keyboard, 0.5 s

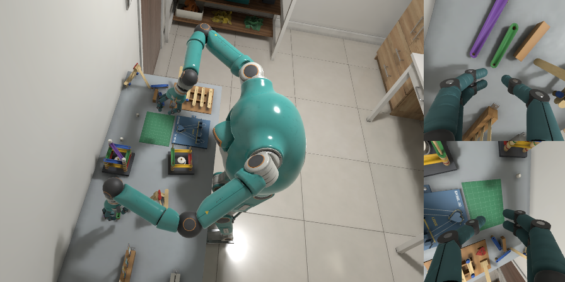R -46 1243 1031, -40 92 -4, -91 -39 16, 30, tips 0 -24 146, 12 23 147, -12 22 146. L -199 1348 547, -1 100 0, 90 1 43, 24, tips 0 21 145, 12 -20 146, -12 -20 146. Base. Camera 1421, 11 81 57, 99 -14 0

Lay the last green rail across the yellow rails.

R> a37 r23 w111 i9 q5 j8 L> f6
